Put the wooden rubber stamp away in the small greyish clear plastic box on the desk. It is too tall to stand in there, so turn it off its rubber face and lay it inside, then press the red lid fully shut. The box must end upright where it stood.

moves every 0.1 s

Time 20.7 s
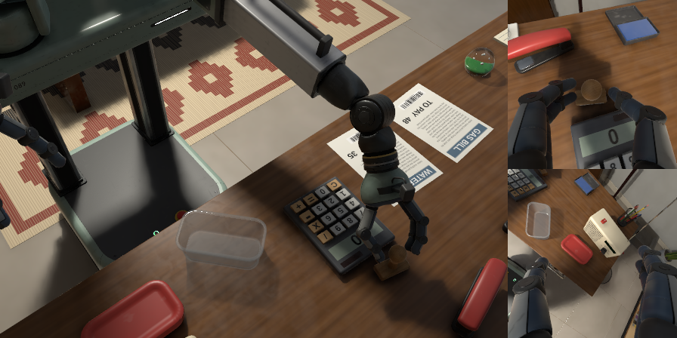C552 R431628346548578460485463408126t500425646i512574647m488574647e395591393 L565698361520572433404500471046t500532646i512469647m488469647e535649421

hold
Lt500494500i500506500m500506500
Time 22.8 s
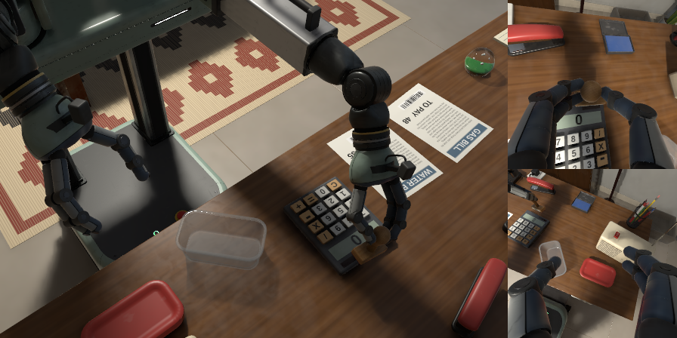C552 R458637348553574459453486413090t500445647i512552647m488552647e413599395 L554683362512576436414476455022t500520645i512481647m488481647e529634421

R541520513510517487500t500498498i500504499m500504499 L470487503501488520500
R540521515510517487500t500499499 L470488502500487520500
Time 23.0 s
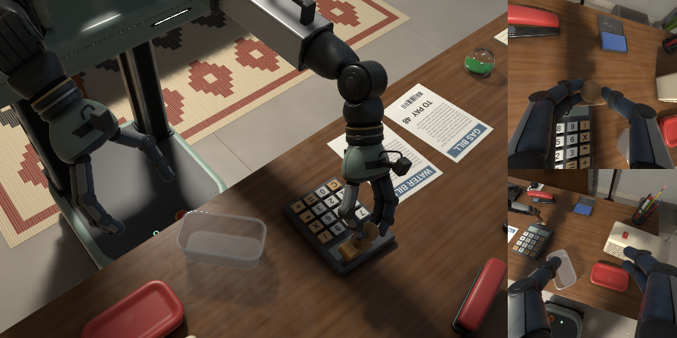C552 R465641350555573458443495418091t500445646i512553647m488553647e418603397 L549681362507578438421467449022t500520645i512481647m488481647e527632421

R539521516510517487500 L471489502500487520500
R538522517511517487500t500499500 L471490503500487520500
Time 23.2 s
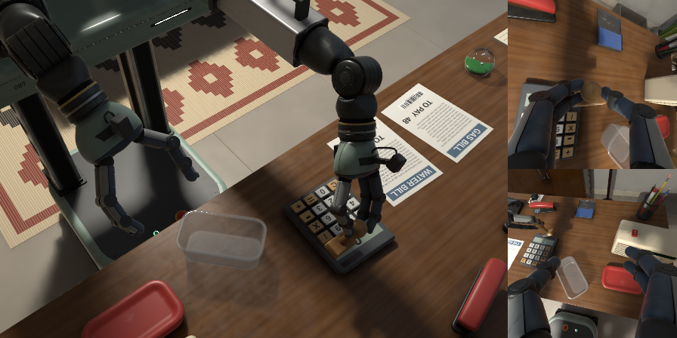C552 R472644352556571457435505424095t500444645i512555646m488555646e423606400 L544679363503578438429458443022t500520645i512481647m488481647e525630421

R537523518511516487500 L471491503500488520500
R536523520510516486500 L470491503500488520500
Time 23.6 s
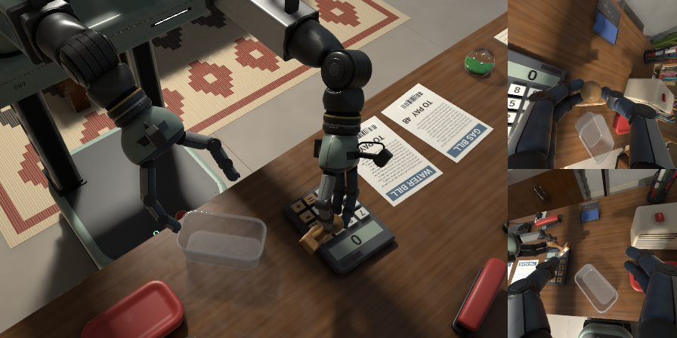C552 R484652358558568455424524439096t500443646i512556646m488556646e431614405 L534676363494578438450444434022t500520645i512481647m488481647e521627422

R531524521510515488500 L470492503500489518500
R528522520509514489500 L471493503500490516500
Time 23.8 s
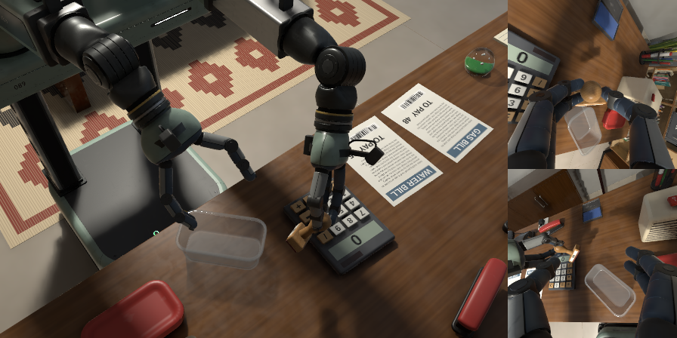C552 R490656362558566453421533448096t500443646i512556646m488556646e435618409 L529675364490578438461439431022t500520645i512481647m488481647e518627423

R526521519508513490500 L473494503500491515500
R523521517507511491500 L474494503500492513500
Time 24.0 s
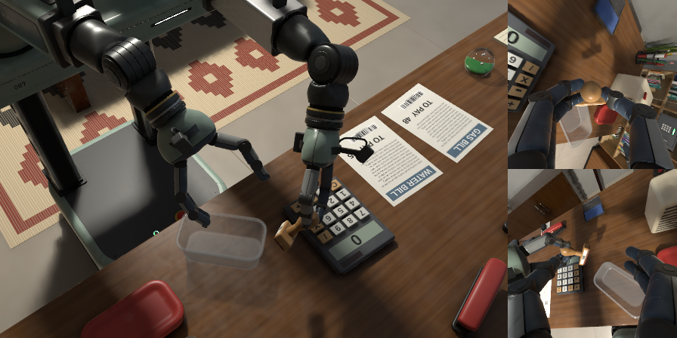C552 R494660365558565452419540456096t500443646i512556646m488556646e439621411 L524674364487577437470436429022t500520645i512481647m488481647e516626424

R520520515506510492500 L476495503500493511500
R515518511505508494500 L478495502500494509500
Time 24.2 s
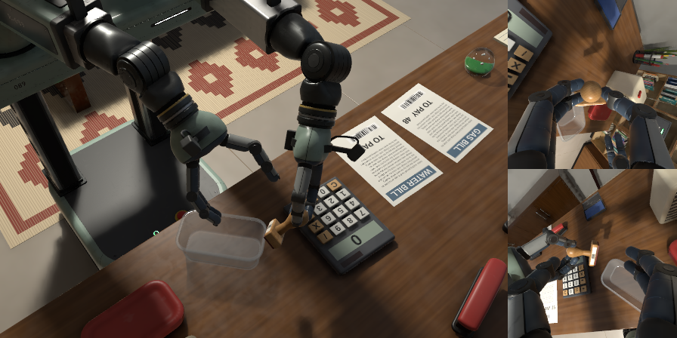C552 R498663367559564451419545463096t500443646i512556646m488556646e442624414 L520673365484576436478434428022t500520645i512481647m488481647e513626424

R511516508504506495500 L481496502500496508500
R507510504502504497500 L486497501
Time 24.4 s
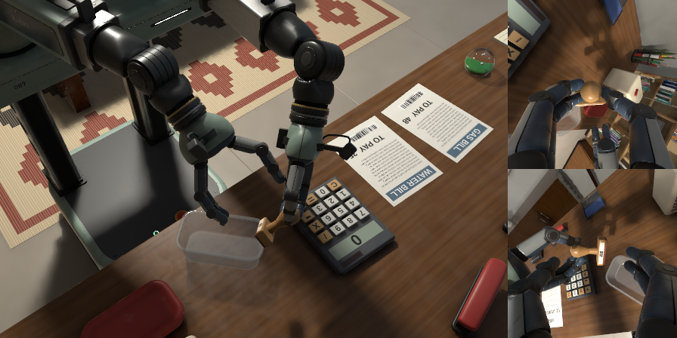C552 R500666368558564450419549467096t500443646i512556646m488556646e444627415 L516672365483575436483434427022t500520645i512481647m488481647e511626425

R503506502 L492498501500499503500
L497499501
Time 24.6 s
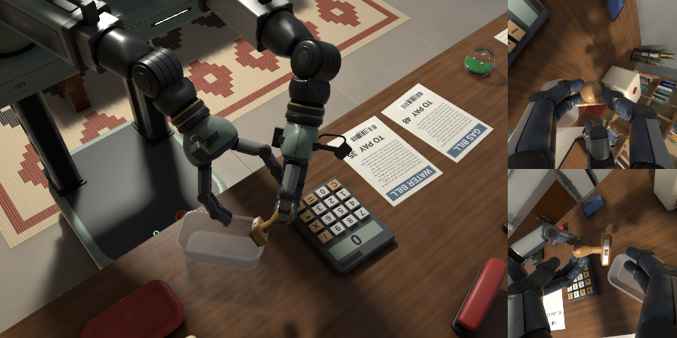C552 R501667369558563449419550469096t500443646i512556646m488556646e445628416 L515672365481574436485433427022t500520645i512481647m488481647e510626425

hold
hold
hold
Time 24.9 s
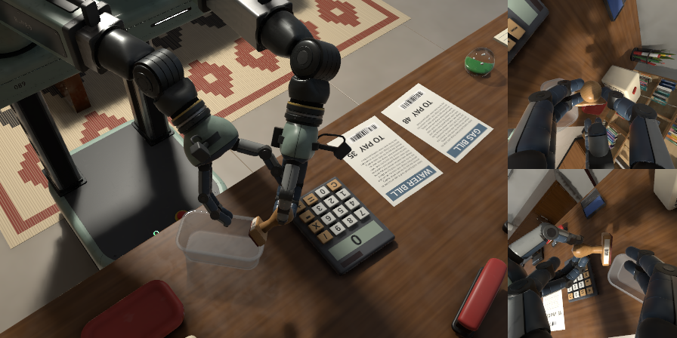C552 R501668369558563449419550469096t500443646i512556646m488556646e445628416 L515672365481574436486433427022t500520645i512481647m488481647e510626425

hold
R499499501
R498499502
hold
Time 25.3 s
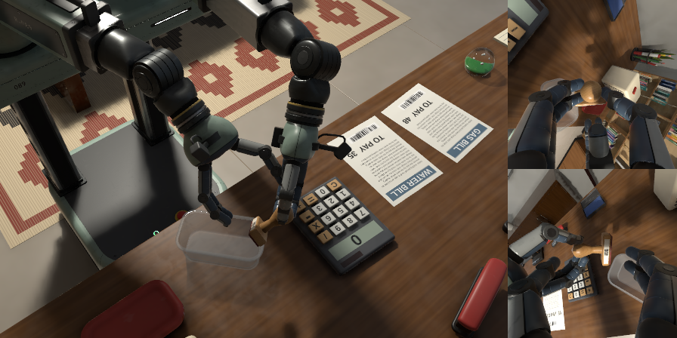C552 R501668369558563449419550469096t500443646i512556646m488556646e444628416 L515672365481574436486433427022t500520645i512481647m488481647e510626425

hold
hold
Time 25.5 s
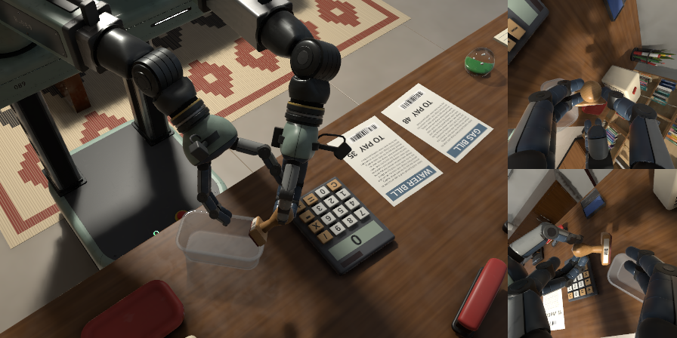C552 R501667369558563449419550469096t500443646i512556646m488556646e444628416 L515672365481574436486433427022t500520645i512481647m488481647e510626425

hold
R506506496500501499500t500504500i500497500m500497500
R512513492t500508501i500494501m500494501
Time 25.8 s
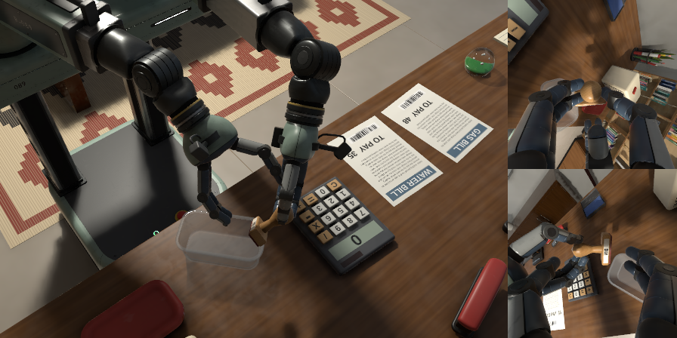C552 R501668369558563449419550469095t500444646i512555646m488555646e445628416 L515672365481574436486433427022t500520645i512481647m488481647e510626425

R517518489500502498500t500504501i500497501m500497501
R517518489499502498500t500499500i500500501m500500501
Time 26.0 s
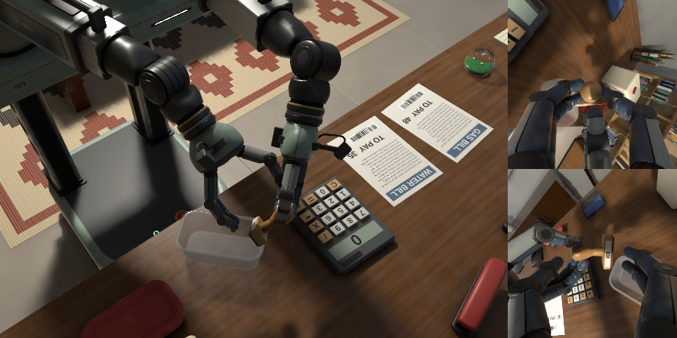C552 R504671367558563449419551470086t500449646i512552647m488552647e447631414 L515672365481574436486433427022t500520645i512481647m488481647e510626425

R514515490i500502500m500501500
R511512491499501499500
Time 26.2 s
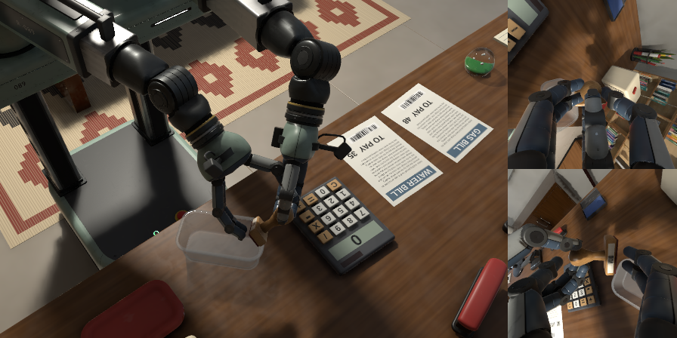C552 R507674365558562447419551471090t500446646i512553647m488553647e450633412 L515672365481574436486433427022t500520645i512481647m488481647e510626425

R507507494
hold
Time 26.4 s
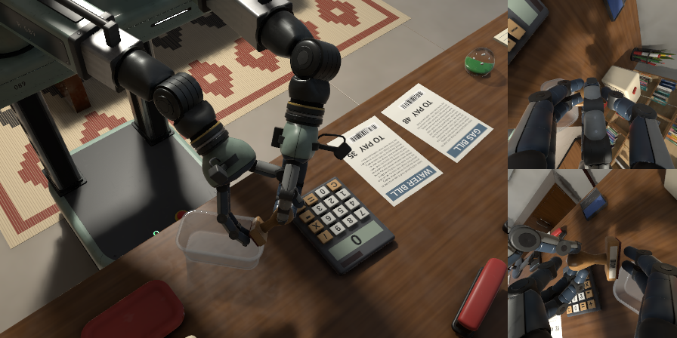C552 R509675363558561447419552471091t500446646i512554647m488553647e452635411 L515672365481574436486433427022t500520645i512481647m488481647e510626425

R500501500
Rt500507500i500495500m500495500
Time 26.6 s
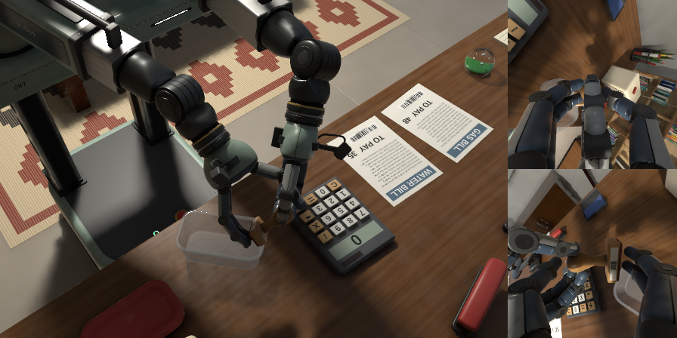C552 R509675363558561447419552471091t500446646i512554647m488553647e452635411 L515672365481574436486433427022t500520645i512481647m488481647e510626425

Rt500513500i500489500m500489500
Ri500489500m500489500
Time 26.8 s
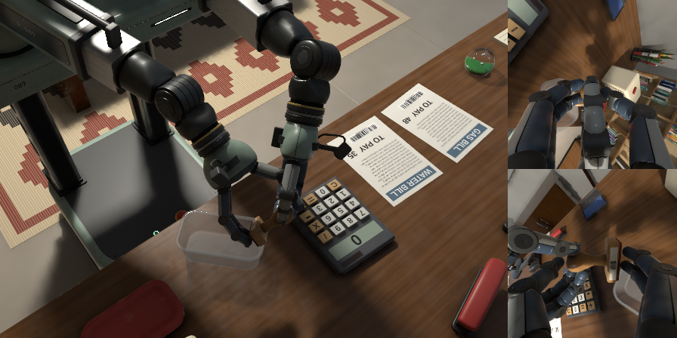C552 R509676363559561447419552471081t500451646i512549647m488548647e452635411 L515672365481574436486433427022t500520645i512481647m488481647e510626425

Rt500499500i500489500m500489500
Ri500501500m500499500
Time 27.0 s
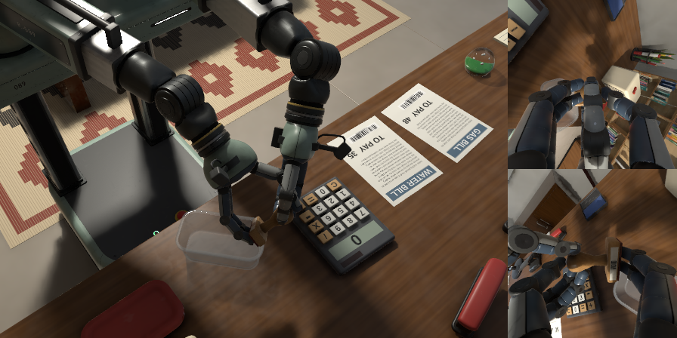C552 R509676363558561447419552471076t500451646i512544647m488543647e452635411 L515672365481574436486433427022t500520645i512481647m488481647e510626425

Rt500504500i500498500m500497500
Rt500512499i500496499m500495499
Rt500513499i500492499m500493499
Rt500515499i500489499m500489499
Ri500488499m500488499
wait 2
Rt500515499 Lt500492498i500507498m500506498
Lt500499500i500501500m500501500
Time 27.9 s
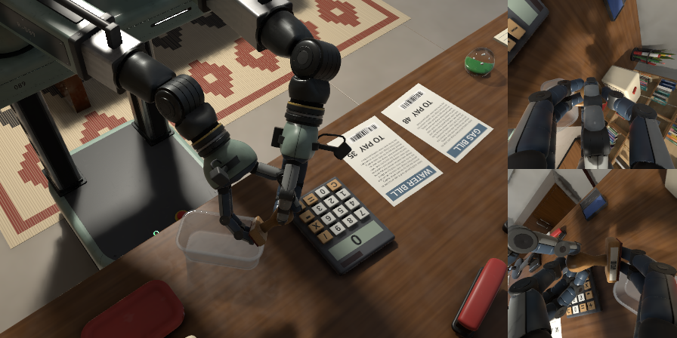C552 R509676363558561447419552471073t500453646i512543646m488543647e452635411 L515672365481574436486433427023t500520646i512480647m488481647e510626425

Lt500502500i500498500m500498500
Lt500504500i500496500m500496500
Lt500506500i500493500m500494500
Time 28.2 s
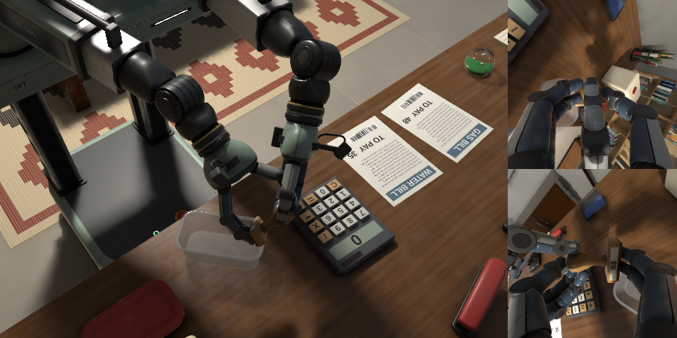C552 R509676363558561447419552471073t500453646i512543646m488543647e452635411 L515672365481574436486433427027t500522646i512478647m488478647e510626425

Lt500506500m500494500
Lt500503500i500497500m500497500
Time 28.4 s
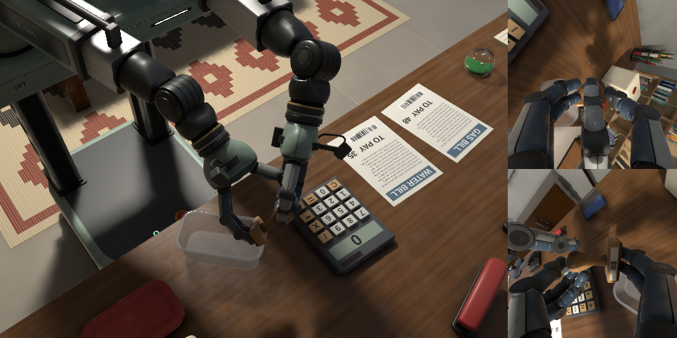C552 R509676363558561447419552471073t500453646i512543646m488543647e452635411 L515672365481574436486433427035t500526646i512474647m488475647e510626425

hold
L500497504t500510500i500490500m500490500
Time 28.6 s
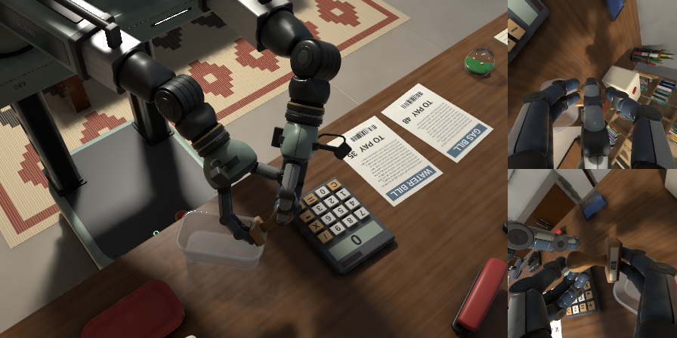C552 R509676363558561447419552471073t500453646i512543646m488543647e452635411 L515672365481574436486433427037t500528646i512473647m488474647e510626425

L501491509t500517500i500484500m500483500
L505483515500499500500
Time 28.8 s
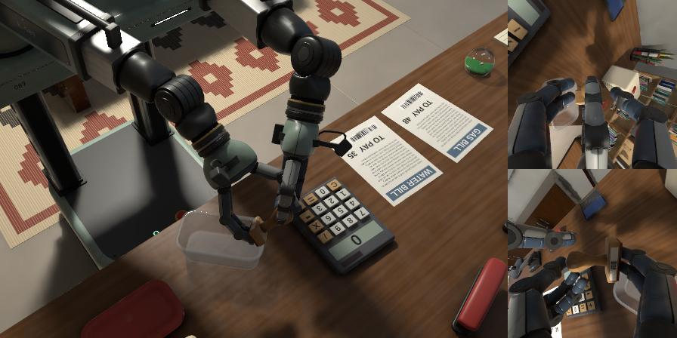C552 R509676363559561447419552471073t500453646i512543646m488543647e452635411 L515670366481574436486433427058t500539646i512463647m488463647e511625426

L509476521501497500500i500491499
R497499502501501501500 L516473524502494500500
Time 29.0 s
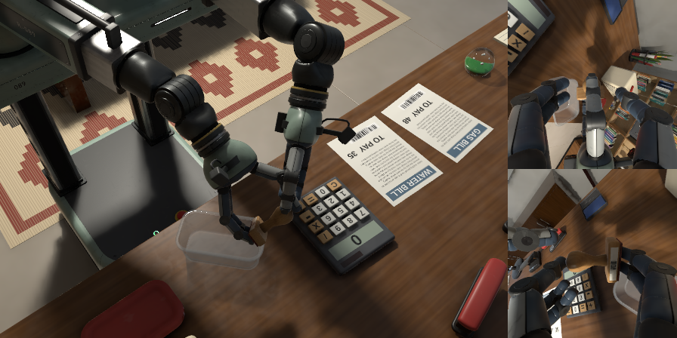C552 R509676363558561447419552471073t500453646i512543646m488543647e452635411 L517666370482575436487434426069t500544646i512458647m488458647e511622429

R493497504503502503500 L522474525502492500500
R489497506506502505500 L527477523502491500500
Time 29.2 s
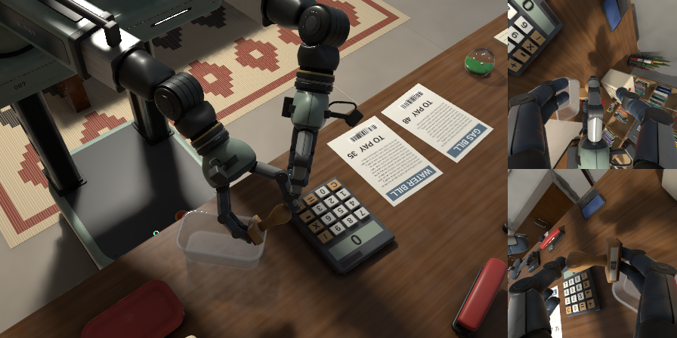C552 R508675364557564447418551473073t500453646i512543646m488543647e452634411 L521662374486575436491435425070t500544646i512457646m488457647e512618433

R485497507509503507500 L528481520503491500500
R483499507512504509500 L527485516503492500500
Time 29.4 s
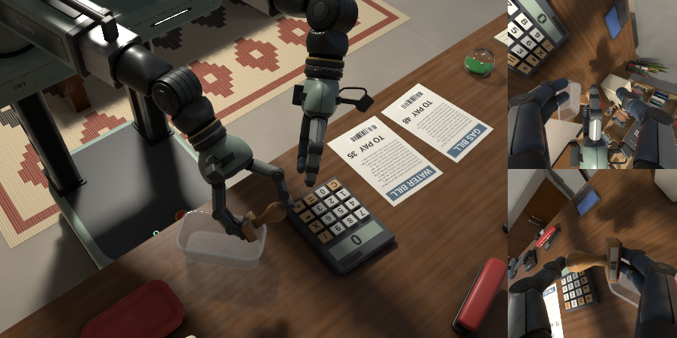C552 R505675365553568450416549477073t500453646i512543646m488543647e451632411 L526659377489577437495436423070t500544646i512457646m488457647e515615435

R481501507514505511500 L523488513502494500500
R481503506515506513500 L517491510501496499500
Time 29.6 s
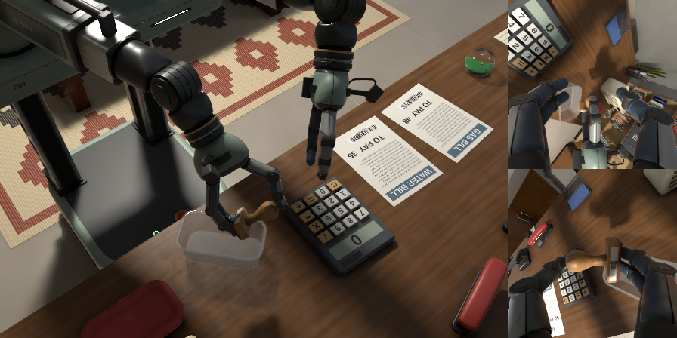C552 R502676366547576455412545483073t500453646i512543646m488543647e452629410 L530657379491577437497437423070t500544646i512457646m488457647e517613437

R481504506516506514500
R481505505517507514500 L503498503
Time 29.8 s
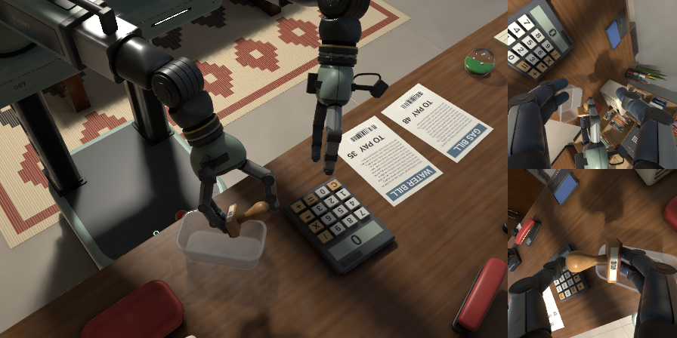C552 R499677367539583460408539491073t500453646i512543646m488543647e453626408 L531656380492577437498437422070t500544646i512457646m488457647e518612438

R481506505517507514500 L501499501500499500500
R483507505517507514500
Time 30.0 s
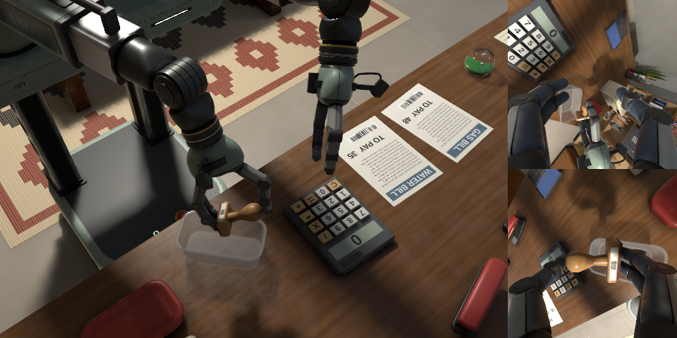C552 R495678368531589468405532498073t500453646i512543646m488543647e455624405 L532656380492577437498437422070t500544646i512457646m488457647e518612438

R484508505516506513500
R485509504516506513500 L499500501
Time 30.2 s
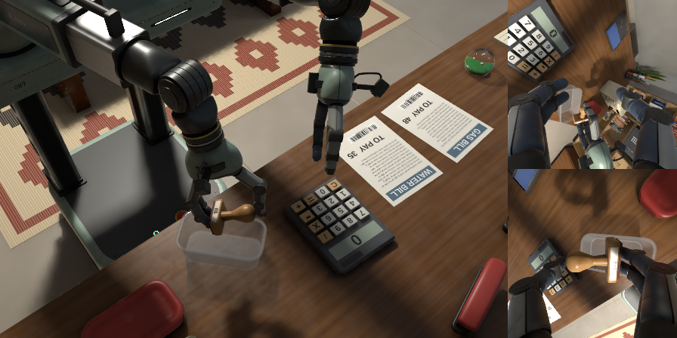C552 R492679369523594475403524504073t500453646i512543646m488543647e458622402 L532656380492577437499437422070t500544646i512457646m488457647e518611438

R486510503515505512500
R487511503514505511500
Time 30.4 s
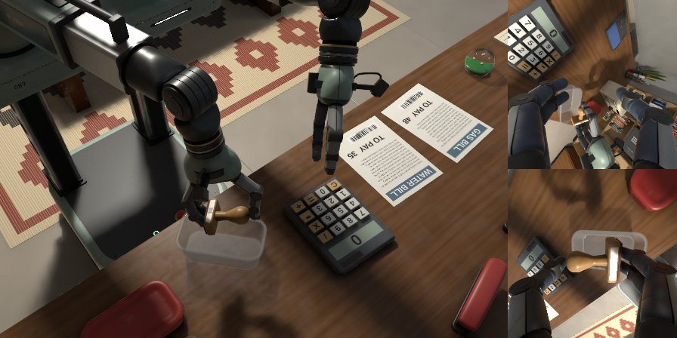C552 R490681369515597483402517509073t500453646i512543646m488543647e460622398 L532656380492577437499437422070t500544646i512457646m488457647e518612438

R489512503512504510500
R491513503510504509500
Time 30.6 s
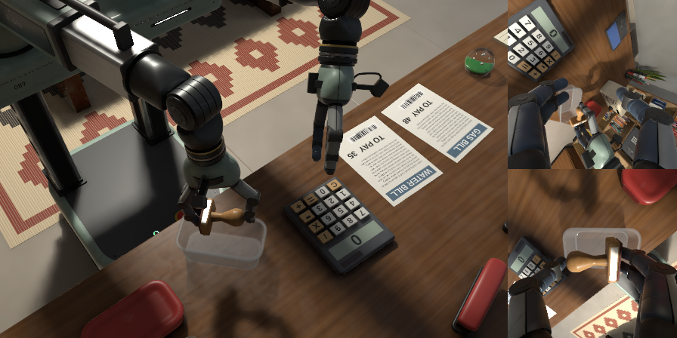C552 R488683370510599490401511512073t500453646i512543646m488543647e462623394 L532656380492577437499437422070t500544646i512457646m488457647e518612438

R493513502509503508500
R495512501508503507500
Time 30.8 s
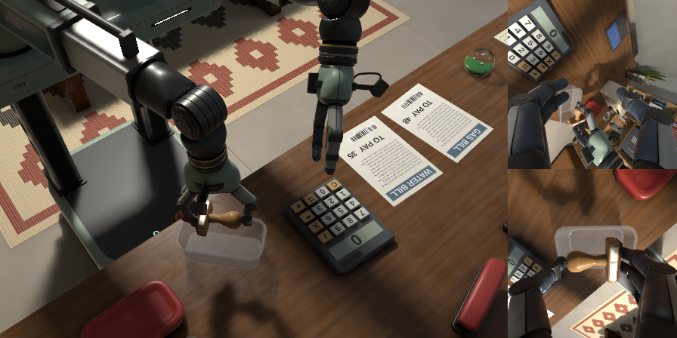C552 R487686371505600495401506515073t500453646i512543646m488543647e464624392 L532656380492577437499437422070t500544646i512457646m488457647e518612438

R497511500507503505500
R498509500505502504500
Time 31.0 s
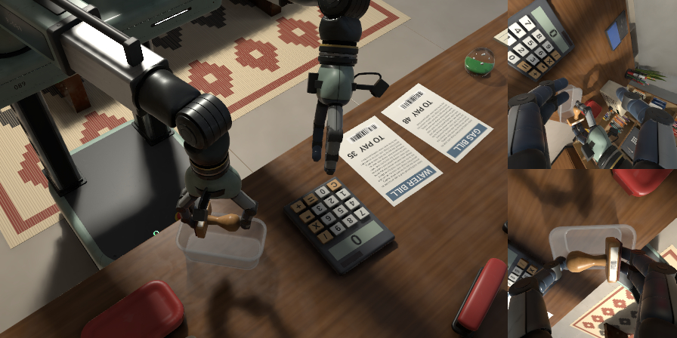C552 R486688370502600498401502517073t500453646i512543646m488543647e465626389 L532656380492577437499437422070t500544646i512457646m488457647e518612438

hold
hold
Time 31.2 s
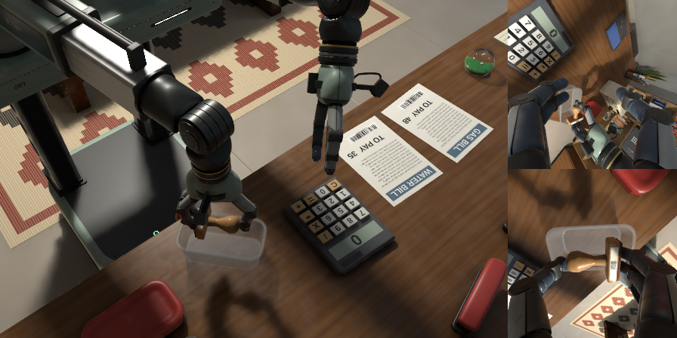C552 R486689370500600500401500517073t500453646i512543646m488543647e466627388 L532656380492577437499437422070t500544646i512457646m488457647e518612438

hold
hold
R500508501499500501500
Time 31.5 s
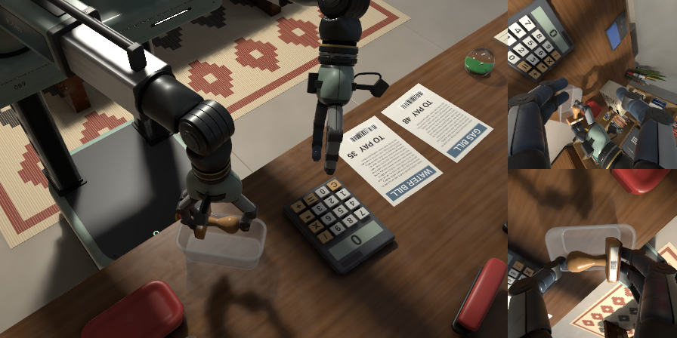C552 R486689370500600500401500517073t500453646i512543646m488543647e466627388 L532656380492577437499437422070t500544646i512457646m488457647e518612438

R500517501498500502500
R500525501498499502500
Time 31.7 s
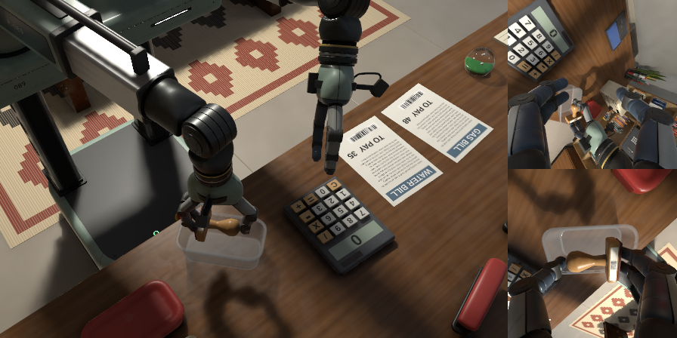C552 R486692371499600499401499517073t500453646i512543646m488543647e467629388 L532656380492577437499437422070t500544646i512457646m488457647e518612438

R500529501498499502500
R499530501
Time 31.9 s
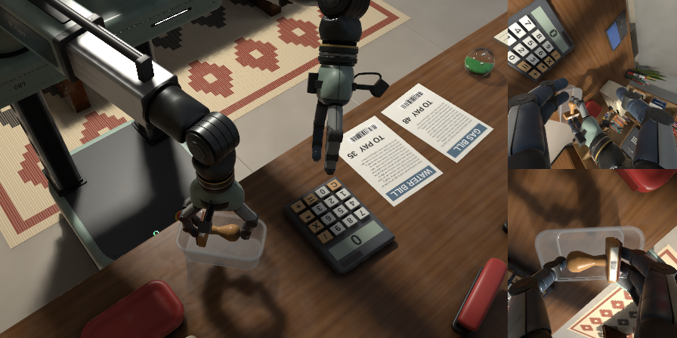C552 R486697371498600498401498516073t500453646i512543646m488543647e468633389 L532656380492577437499437422070t500544646i512457646m488457647e518612438

R500528501
R499525500
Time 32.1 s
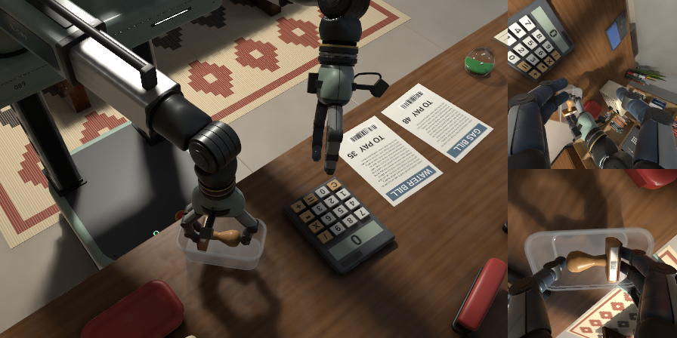C552 R486702371497600498401498516073t500453646i512543646m488543647e468637389 L532656380492577437499437422070t500544646i512457646m488457647e518612438

R500521500
R499517500
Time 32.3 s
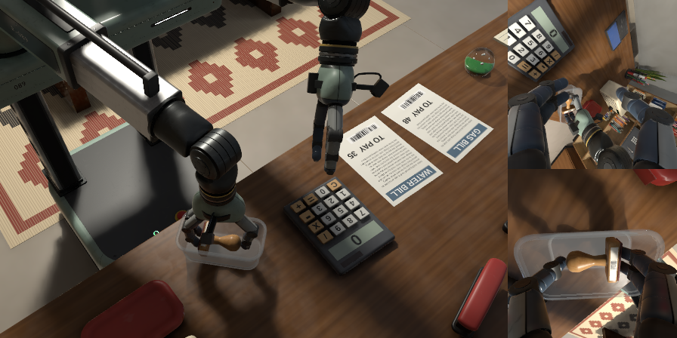C552 R486705370497600498401498516073t500453646i512543646m488543647e468640389 L532656380492577437499437422070t500544646i512457646m488457647e518612438

R499513501
R499509501
